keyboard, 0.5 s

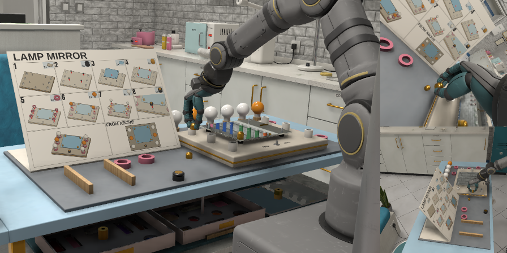R 21 288 1187, 0 100 1, -53 -1 85, 11, tips 13 26 104, 20 49 105, 5 50 105. Base. Camera 1234, 1 24 97, 100 -4 0

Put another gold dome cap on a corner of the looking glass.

> d109 r7 w69 e13 x11
